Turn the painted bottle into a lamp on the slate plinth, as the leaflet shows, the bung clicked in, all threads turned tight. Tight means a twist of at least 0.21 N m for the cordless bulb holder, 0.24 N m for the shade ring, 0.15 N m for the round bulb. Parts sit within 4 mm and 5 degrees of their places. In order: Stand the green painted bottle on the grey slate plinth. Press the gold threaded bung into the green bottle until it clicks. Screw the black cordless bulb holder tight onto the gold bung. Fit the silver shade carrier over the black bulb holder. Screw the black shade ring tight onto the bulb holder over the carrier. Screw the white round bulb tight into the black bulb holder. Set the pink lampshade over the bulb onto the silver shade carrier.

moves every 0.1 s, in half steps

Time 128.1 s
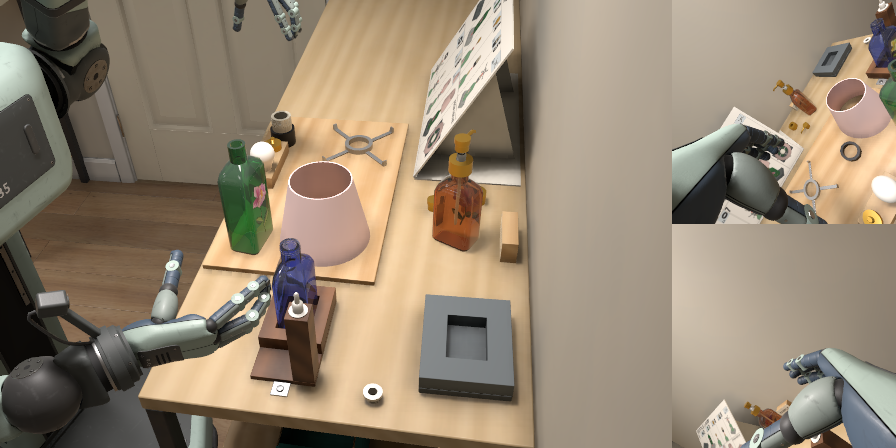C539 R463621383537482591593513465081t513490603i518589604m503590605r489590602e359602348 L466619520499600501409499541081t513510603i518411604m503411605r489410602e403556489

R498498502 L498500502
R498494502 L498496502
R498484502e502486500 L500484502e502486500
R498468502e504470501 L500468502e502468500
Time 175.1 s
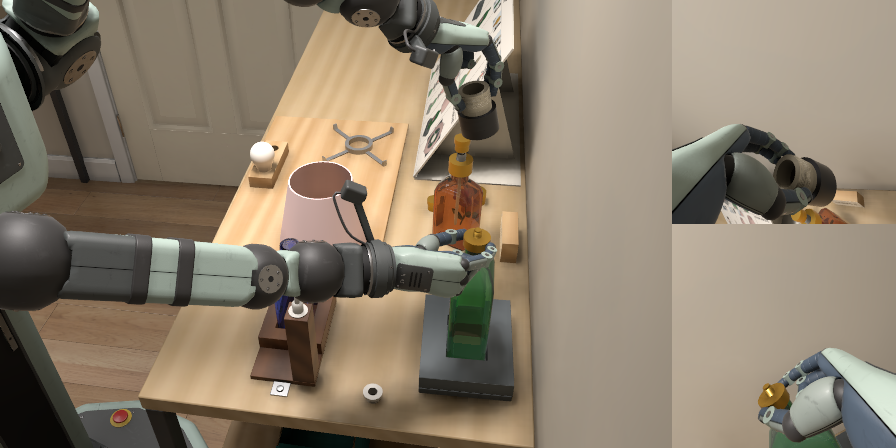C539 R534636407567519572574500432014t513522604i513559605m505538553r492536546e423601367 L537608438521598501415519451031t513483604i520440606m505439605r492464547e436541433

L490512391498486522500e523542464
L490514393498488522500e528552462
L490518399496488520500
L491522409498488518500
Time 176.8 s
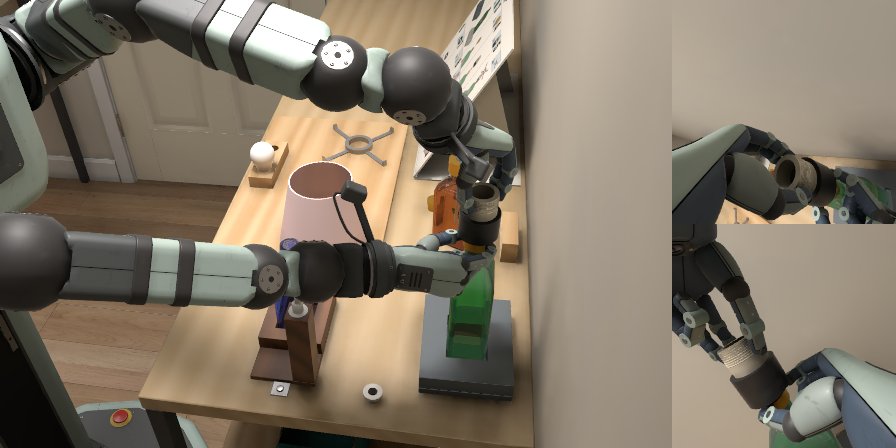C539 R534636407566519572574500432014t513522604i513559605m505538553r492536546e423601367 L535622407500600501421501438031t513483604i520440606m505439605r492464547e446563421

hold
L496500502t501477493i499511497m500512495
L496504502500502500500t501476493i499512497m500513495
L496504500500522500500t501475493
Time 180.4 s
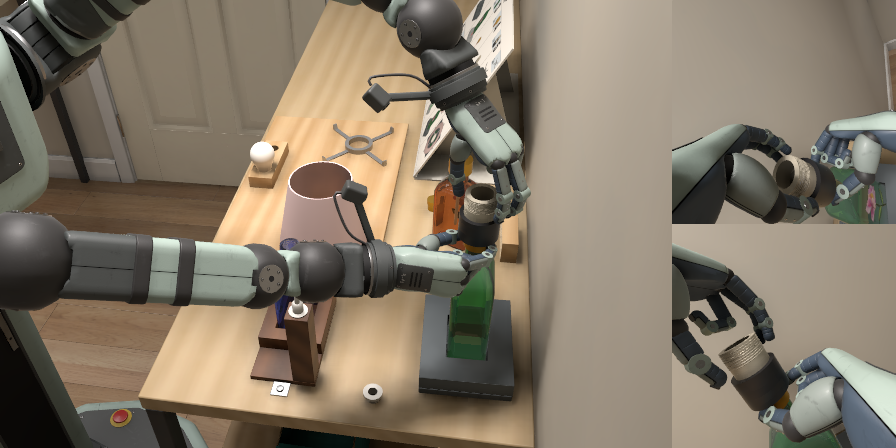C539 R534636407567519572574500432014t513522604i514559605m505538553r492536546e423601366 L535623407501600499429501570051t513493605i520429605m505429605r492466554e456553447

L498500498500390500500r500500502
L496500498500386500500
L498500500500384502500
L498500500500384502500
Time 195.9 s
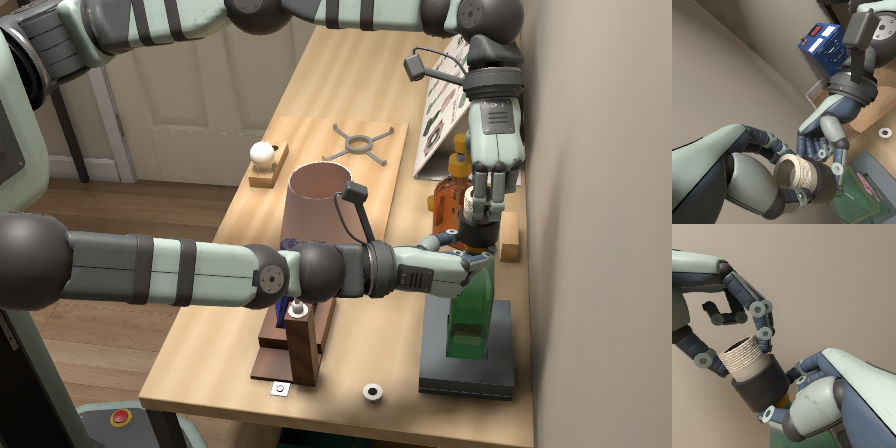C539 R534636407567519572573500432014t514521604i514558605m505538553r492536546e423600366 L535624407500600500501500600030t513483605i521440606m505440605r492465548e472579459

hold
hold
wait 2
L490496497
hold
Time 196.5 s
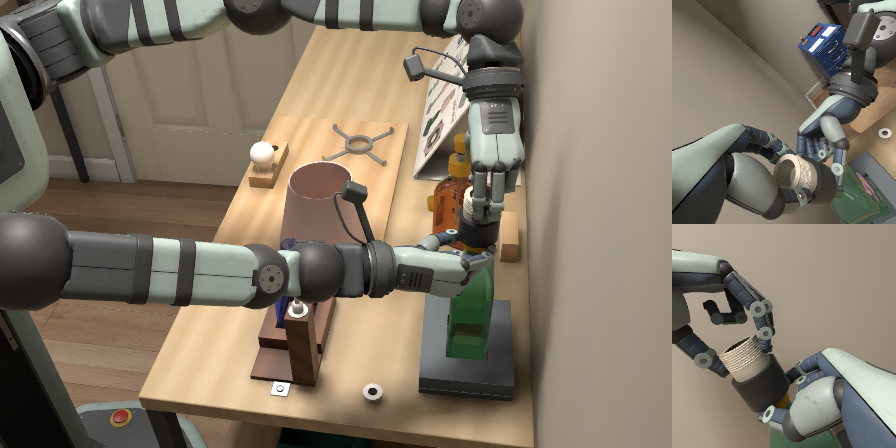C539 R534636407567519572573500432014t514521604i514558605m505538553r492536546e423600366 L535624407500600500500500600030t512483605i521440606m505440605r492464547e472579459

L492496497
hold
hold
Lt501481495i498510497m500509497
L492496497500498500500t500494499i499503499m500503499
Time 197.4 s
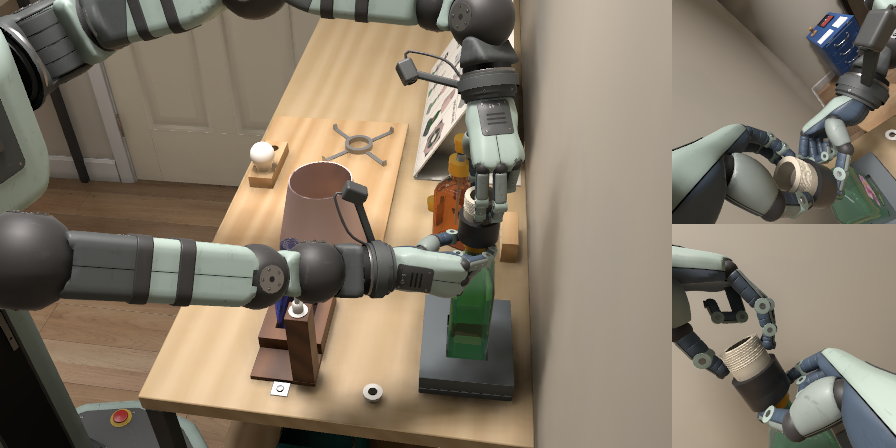C539 R534636407567519572573500432014t514521604i514558605m505538553r492536546e423600366 L535624407500600500488500599035t511486605i520439605m505439605r492464547e470574459

L492498499500434502500t501501500i500497500m500497500
L494498499500420500500t502504500i500493500m500494500r500501502
L498498502500410500500t501508499i500491500m500491500r500501504
L498500504500398500500t500506500r500501506
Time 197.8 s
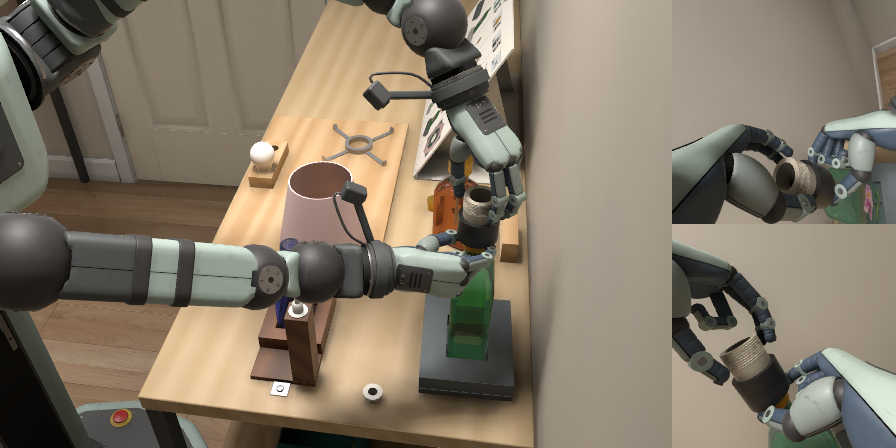C539 R534636407567519572574500432014t514521604i514558605m505538553r492536546e423601366 L534623407499600500433500574048t513492604i520431605m505431605r492465550e458553450

L500502502500390500500t500503500
L498500502500386500500r500501504
L498500500500386500500m501499500
L496502498500386500500t500499500
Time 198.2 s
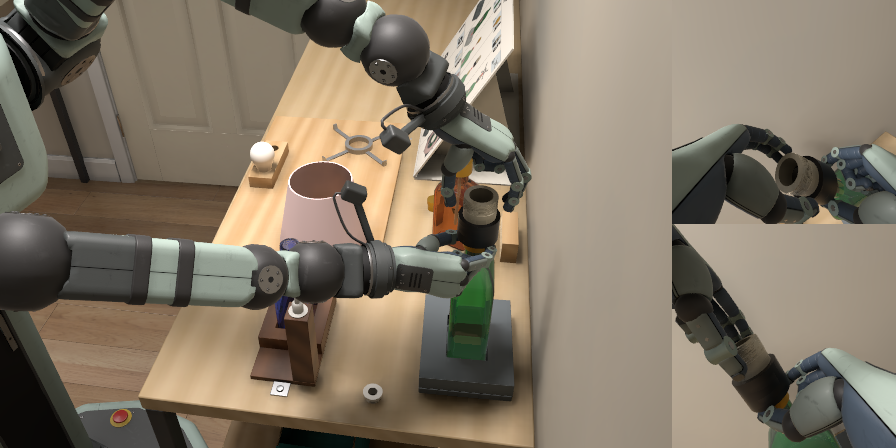C539 R534636407567519572574500432014t514521604i514558605m505538553r492536546e423601367 L535623408500600500401500511051t513493605i520429605m505429605r492466554e446548435

L496502498500384500500r500500501
L498502498500384502500
L496502498500390502500
L494504495498410502500e544628464
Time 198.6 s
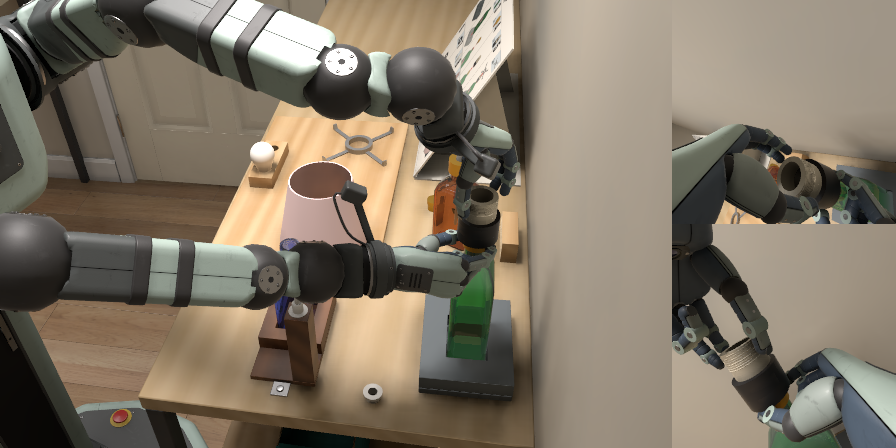C539 R534636407567519572574500432014t514521604i514558605m505538553r492536546e423601367 L535623408500600500425500433051t513493605i520429605m506429605r492466555e448564422

L492504495498436502500
L492502499502468500500
hold
L494498503500500500500
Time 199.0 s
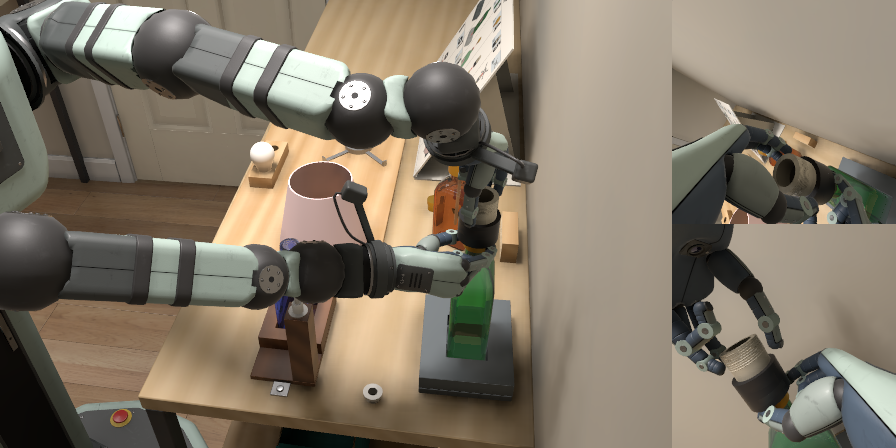C539 R534636407567519572573500432014t514521604i514558605m505538553r492536546e423600367 L535623407500600500448500415051t513493605i520429605m506429605r492466555e453579420

hold
L496500504
Lt500498500i500502500m500503500
L496500502500502500500t500494500i500506500m500506500
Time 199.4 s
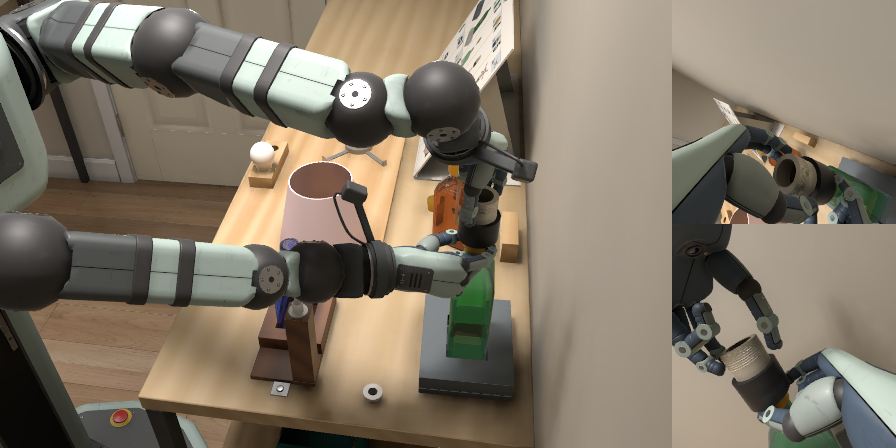C539 R534636407567519572574500432014t514521604i514558605m505538553r492536546e423601367 L535624407500600500448500415049t513492605i520430605m506430605r492466555e453578420

Lt500491500i500509500m500509500
L496500504500504500500t500489500i500511500m500510500
Lt500489500i499511500m500511500
L494500503500502500500t500496500i499503500m500501500
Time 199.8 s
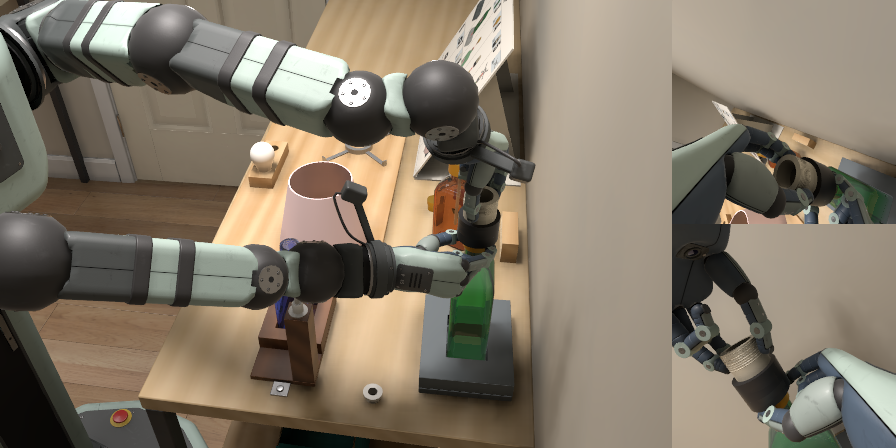C539 R534636407567519572574500432014t514521604i514558605m505538553r492536546e423601367 L535624407500600500446500416032t513484605i520440606m506439606r492466555e453577420

L496500502500510500500t500494498i499503499m499503498
L498500502500532500500t501484496i499507498m499507497r500500498
L498500504500558500500t501476493i499512497m499512496
L496498504500586500500t500481495i499509497m500509497r500500497
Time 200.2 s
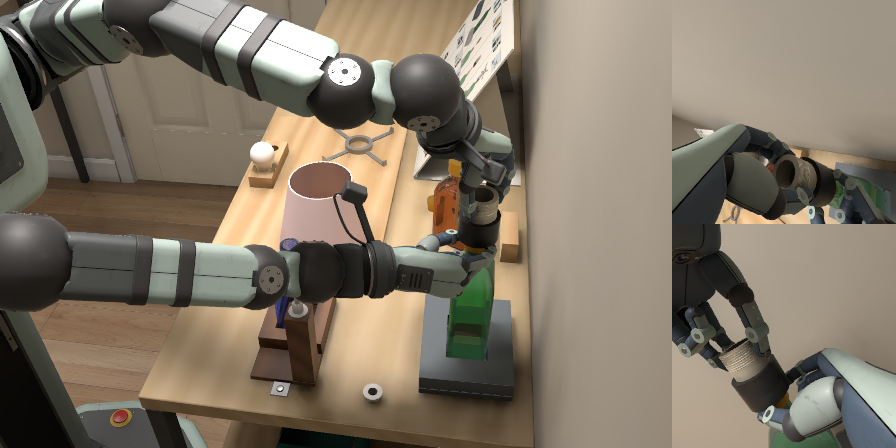C539 R534636407566519572574500432014t514521604i514558605m505538553r492536546e423601367 L535624407500600500423500436030t514483604i520441605m505440605r492466554e449567421

L496498502500606498500t499483496i499508498m500507498
L496498500500614498500t499481495i499508498m500508497r500500498e490422563
L496498500500616500500t499479494i499510498m500509497r500500498
L498498500500616500500t499478493i499511497m500511496r500500498
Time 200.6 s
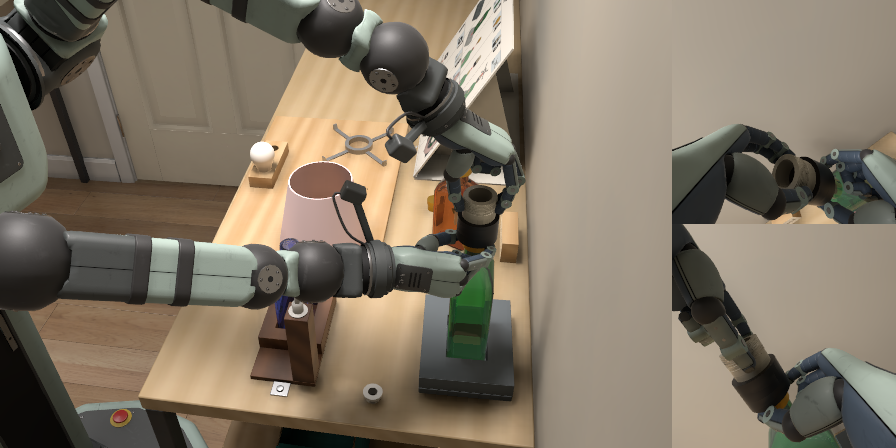C539 R534636407567519572573500432014t514521604i514558605m505538553r492536546e423601367 L534624407500600500401500514030t514482604i520440605m505439605r492466551e446549434

L498498500500616500500r500500498
L498498500500614500500t500479494r500500498
L496498500500612500500r500499498
L496498500500606500500t500485497i499507499m501508498
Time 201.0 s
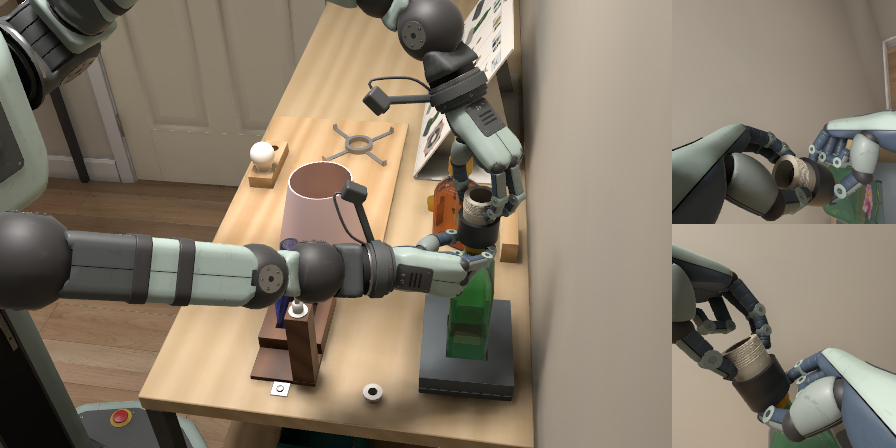C539 R534636407567519572573500432014t514521604i514558605m505538553r492536546e423601367 L535624407499600500443499582030t513483604i520441605m505439605r492466548e457552450

L494498497500600498500r500499499
L494498497500586498500r500499499e568620547
L496498500500570498500t500481495i499508498m500508497
L496496504498542500500t501478494i499509498m500509497r500499499
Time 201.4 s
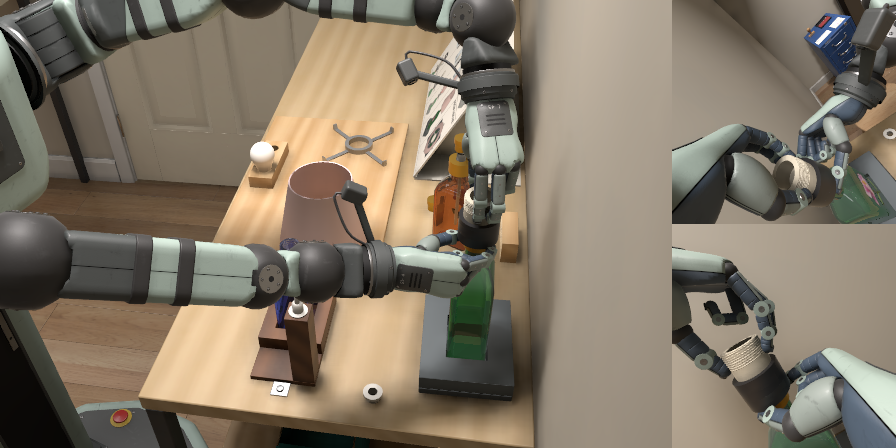C539 R534636407567519572573500432014t514521604i514558605m505538553r492536546e423600366 L535624407500600501494499600031t513484604i520441605m505440605r492465548e470574459

L496498504498516500500t501476493i499510497m500510496
Lt500478494
Lt500484496i499507498m500508497
hold
Lt500493499i499503499m500504499
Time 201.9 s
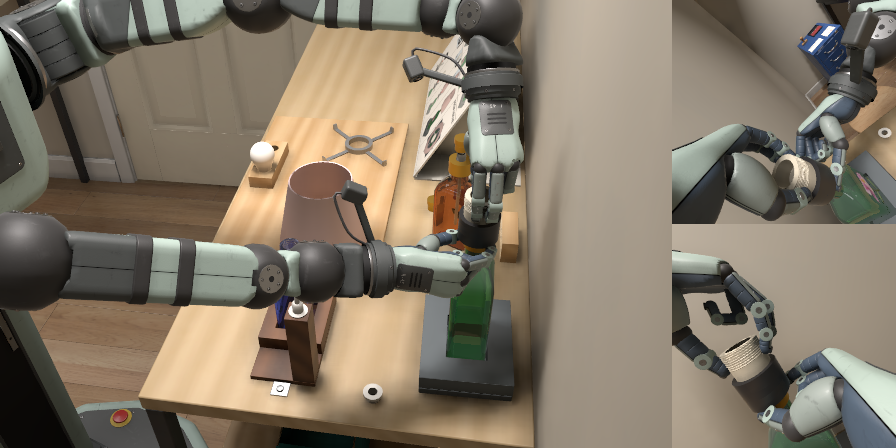C539 R534636407567519572573500432014t514521604i514558605m505538553r492536546e423601367 L535624407500600500501500600031t513483604i521440605m506439605r492464547e472579459

L494496497500498500500t500500499i500501500m500501500
Lt500501500i500499500m500499500
L494498499500496500500
L492498497500482500500t499500500i500499500m500499500
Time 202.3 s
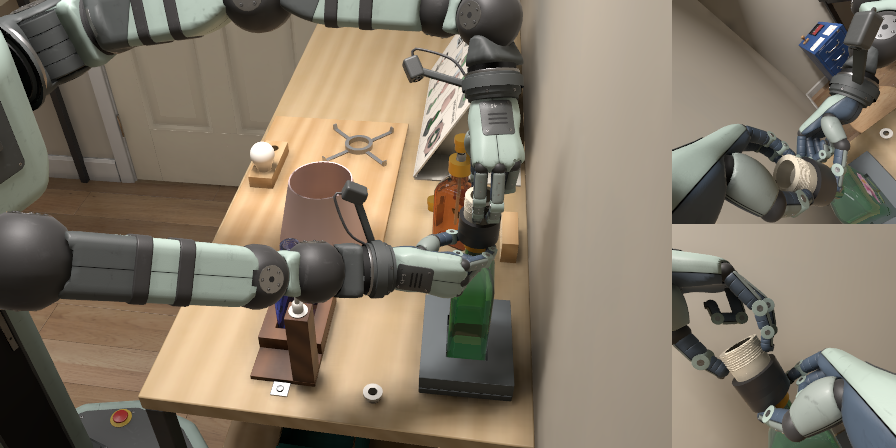C539 R534636407567519572573500432014t514521604i514558605m505538553r492536546e423601366 L535624407500600500500500600034t513485604i521439605m506438605r492464547e471578459

L492498497500460500500t500501500i500498500m500498500
L492498497500440500500t500505500i500494500m500495500r500501501
L494498499500424500500t501508500i500491500m500492500r500501504
L496498502500412500500t500508500i499492500r500501504
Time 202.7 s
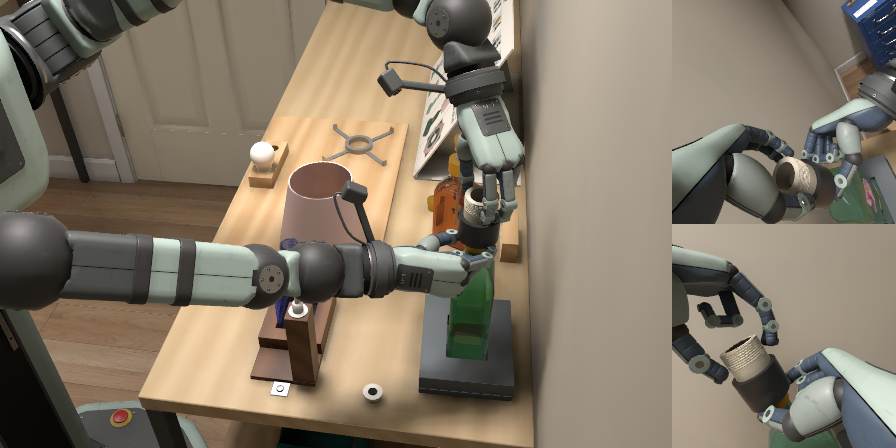C539 R534636407567519572573500432014t514521604i514558605m505538553r492536546e423601366 L535624407500600500460500591044t513490604i521433605m506433605r492465548e463559455

L498500502500402500500t500503500i499496500r500501505
L498502502500392500500r500501505
L498502502500388500500
L496500500500386500500
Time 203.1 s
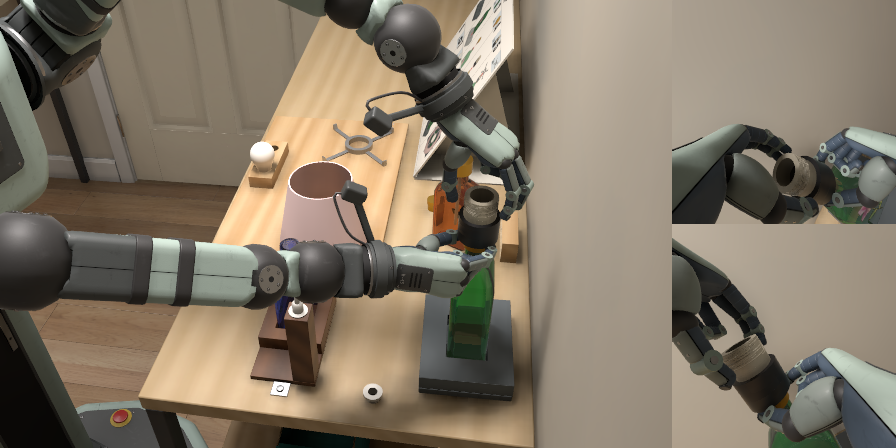C539 R534636407567519572574500432014t514521604i514558605m505538553r492536546e423601367 L535624408500600500407500537051t513493604i520429605m506429605r492466554e449547441

L498500498500384500500
L498502498500386502500
L496502498500388502500
L496504498500390502500
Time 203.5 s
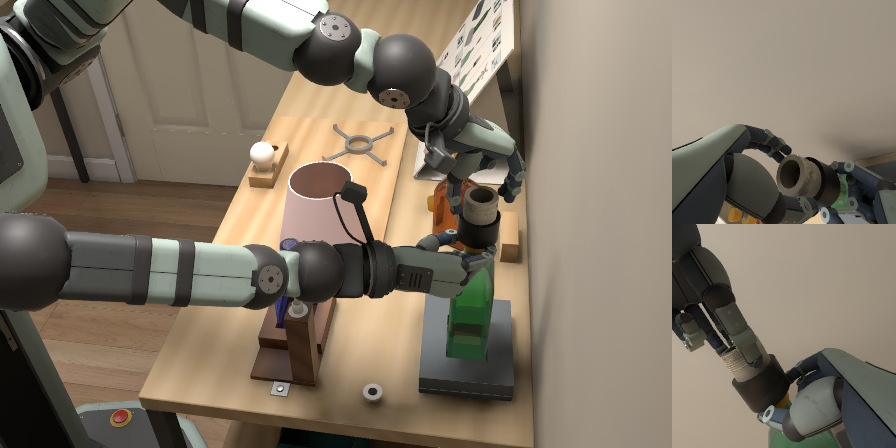C539 R534636407567519572574500432014t514521604i514558605m505538553r492536546e423601367 L535623408500600500410500456051t513493604i520429605m506429605r492466555e446556426

L494504497498404500500e536624455
L492504495498426500500e542616484
L492500499500456500500e532580499
Le520540506
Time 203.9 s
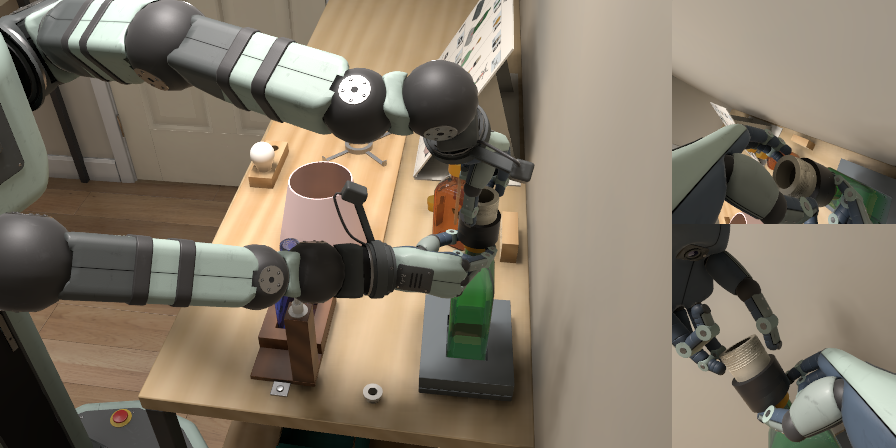C539 R534636407567519572574500432014t514521604i514558605m505538553r492536546e423601367 L535624407501600500445500417051t513493604i520429605m506429605r492466555e453577420

hold
hold
Rt503540479i506461478
hold
hold
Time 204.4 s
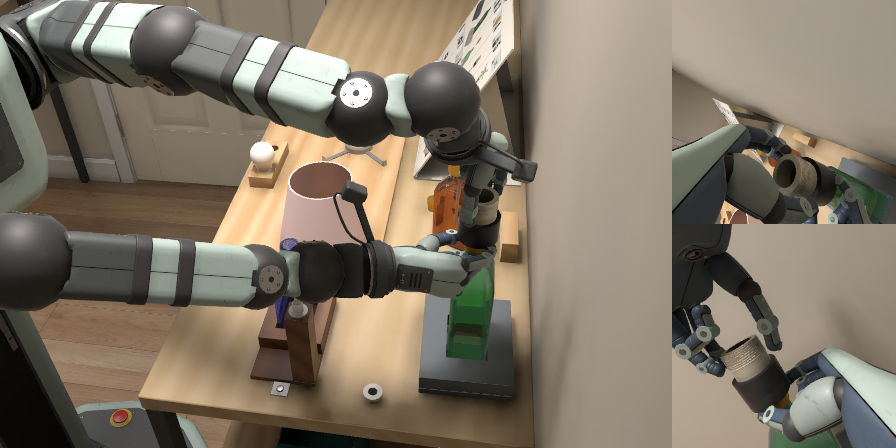C539 R534636407567519572574500432014t514521604i514558605m505538553r492536546e423601367 L535624407500600500447500415051t513493604i520429605m506429605r492466555e453578420

L496502504
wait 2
L496498502
hold
Lt500497500i500503500m499502500
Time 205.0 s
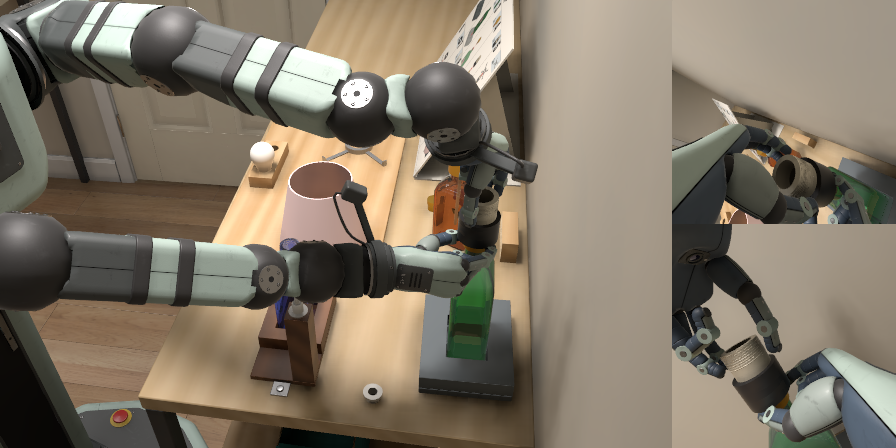C539 R534636407567519572574500432014t514521604i514558605m505538553r492536546e423601367 L535624408500600500447500415051t513493604i520429605m506429605r492466555e453578420

L496498502t500493500i500506500m499506500
L496496502500502500500t500490500i500509500m500509500
L494496501t500489500i500510500m500511500
L494496499500504500500t500489500i500511500m500511500
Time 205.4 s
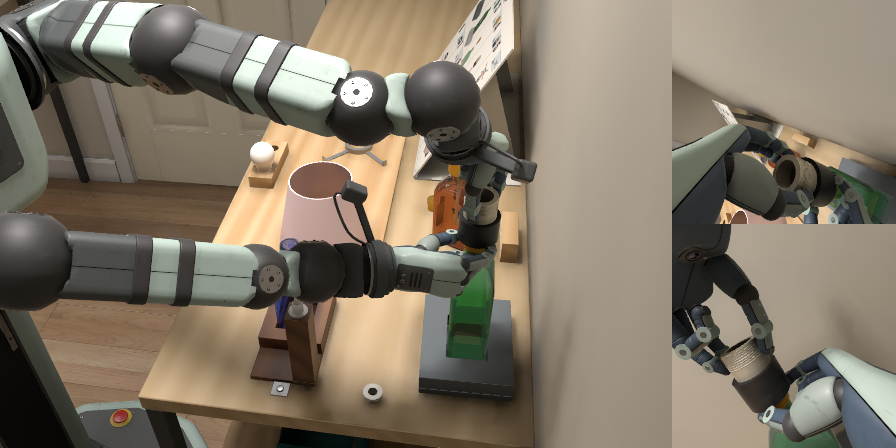C539 R534636407567519572574500432014t514521604i514558605m505538553r492536546e423601367 L535624408500600500446500416033t513484605i520439605m505439606r492466555e453577420

Lt500499500i500500499m500500499
L496498502500510500500t500490498i499503499m500503498r500500499
L496498502500532500500t501481495i499507498m500507497r500500497
L496498502500558500500t501477494i499510498m500510497
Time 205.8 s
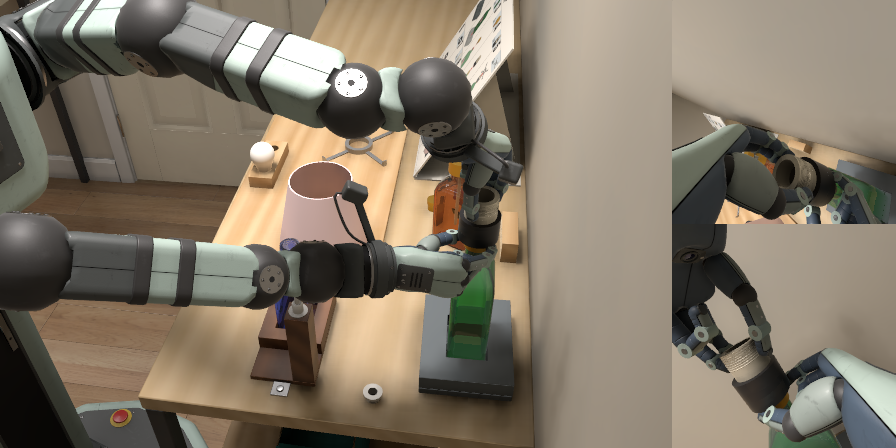C539 R534636407567519572574500432014t514521604i514558605m505538553r492536546e423601367 L535624407499600500433500426031t514483604i520440605m505439605r492466553e451572420

L496498504500586498500t501479494
L498496502500606498500t501476493i499513497m500513496r500500498
L496498500500614498500r500500498
L496498500500616500500r500500498
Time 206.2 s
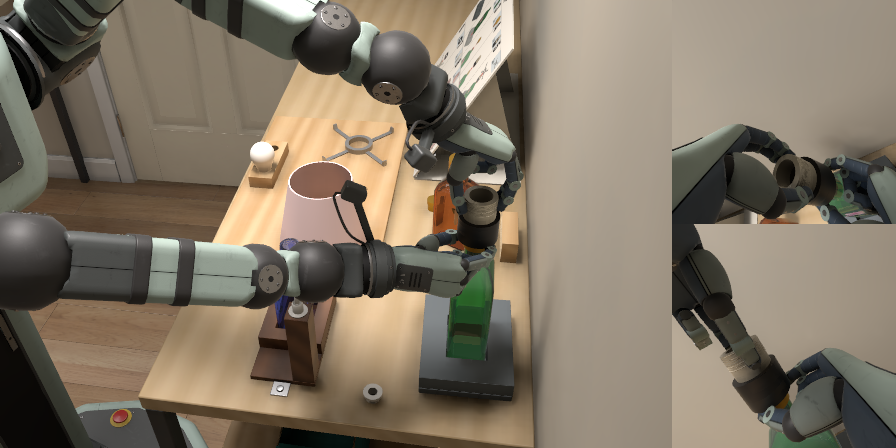C539 R534636407567519572573500432014t513521604i514558605m505538553r492536546e423601367 L535624407500600500400500493030t514482604i520440605m506440605r492466551e445551431

L498498500500616500500
L498498500500614500500t500476493r500500498
L498498498500614500500
L496498498500612500500
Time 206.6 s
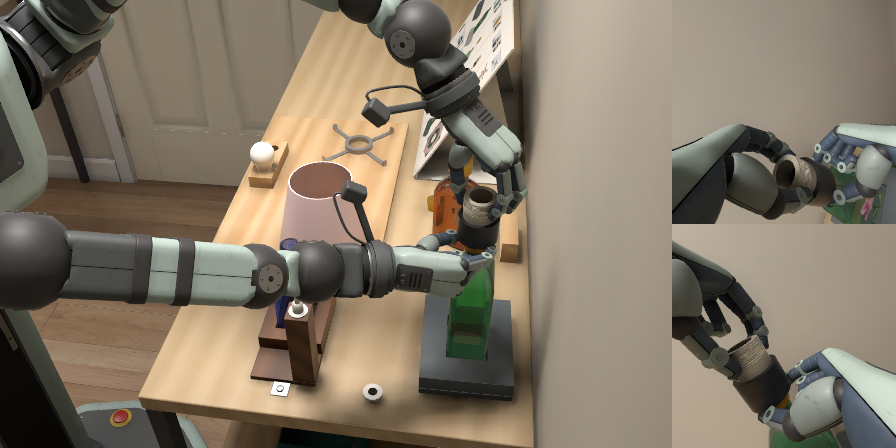C539 R534636407567519572573500432014t513521604i513558605m505538553r492536546e423601367 L535624407499600500428499569030t513483605i520441605m506440605r492466549e454549447

L494496497500606498500m499512496r500499499
L494498497500600498500
L494498497500586500500e568622547
L496496500500570500500
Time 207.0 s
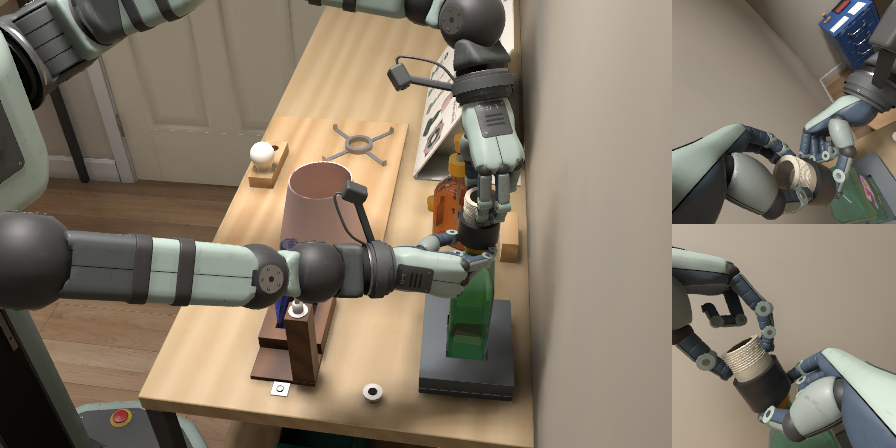C539 R534636407567519572573500432014t513521604i513558605m505538553r492536546e423600366 L535624407500600501488499599030t513483605i520441605m505440605r492465548e468568459

L496496504498544500500i498511497r499499499
hold
hold
Lt500478494i499511498m500511497
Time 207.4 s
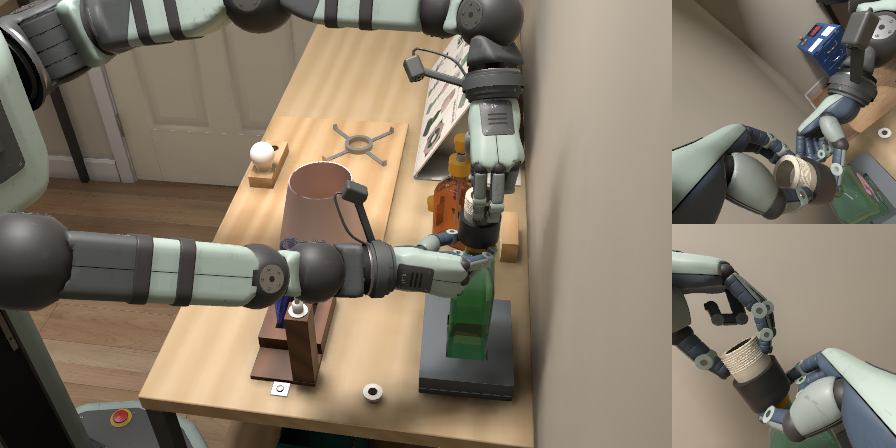C539 R534636407567519572573500432014t513521604i513558605m505538553r492536546e423600366 L535624407500600500501500600030t514483605i520441605m505440605r491464547e471579459

L494496499500498500500t500490498i500505499m500505499
L494496499500496500500t500501500i500500499m500500499
L494498497500494500500i500499500m500500499
L492498495500476500500m500499500
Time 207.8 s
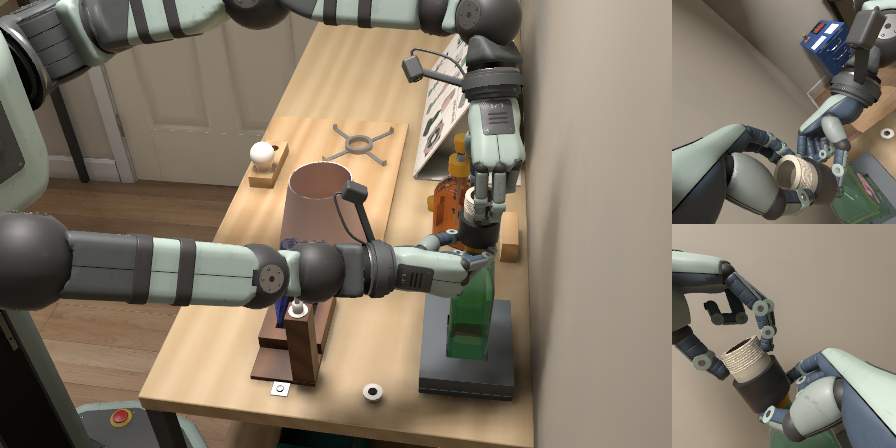C539 R534636407567519572573500432014t513522604i513558605m505538553r492536546e423600366 L535624407500600500498500600033t514485605i520439605m505439605r491464547e471578459

L492498495500454500500t500500499i500499500m500499500
L490498499500434500500t500501500i500498500m500498500
L494498499500420500500t500504500i500495500m500495500r500501501
L498498502500410500500t500507500i500492500m500492500r500501504
